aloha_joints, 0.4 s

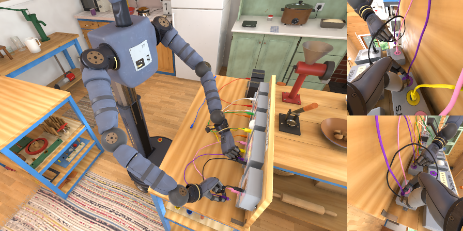R joints 53 33 -69 39 -34 45 15, 706 -255 919, 80 17 -58, -21 98 0, 2, tips 14 35 125, 16 58 126, 7 45 64, -10 43 56, -22 41 51. L joints 53 9 -81 57 5 -18 -8, 695 -40 919, 80 12 -59, -15 99 -1, 0, tips 16 -38 124, 16 -59 125, 7 -45 62, -10 -43 56, -22 -42 51. Torso joints 846. Base. Camera 745 -577 1691, -45 56 -70, 82 57 -7
[0.918, 0.153, -1.415, 0.990, 0.083, -0.310, -0.135, 0.00, 0.016, -0.038, 0.124, 0.016, -0.059, 0.125, 0.007, -0.045, 0.062, -0.010, -0.043, 0.056, -0.022, -0.042, 0.051, 0.919, 0.578, -1.211, 0.680, -0.598, 0.788, 0.260, 0.02, 0.014, 0.035, 0.125, 0.016, 0.058, 0.126, 0.007, 0.045, 0.064, -0.010, 0.043, 0.056, -0.022, 0.041, 0.051, 0.846, 0.000, 0.000, 0.000]

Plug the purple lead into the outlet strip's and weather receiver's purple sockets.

[0.914, 0.151, -1.406, 0.986, 0.072, -0.317, -0.135, 0.01, 0.016, -0.066, 0.111, 0.022, -0.029, 0.110, 0.007, -0.045, 0.062, -0.010, -0.043, 0.056, -0.022, -0.042, 0.050, 0.921, 0.572, -1.211, 0.669, -0.599, 0.792, 0.258, 0.00, 0.016, 0.043, 0.122, 0.017, 0.049, 0.123, 0.007, 0.045, 0.064, -0.011, 0.043, 0.056, -0.021, 0.041, 0.052, 0.846, 0.000, 0.000, 0.000]
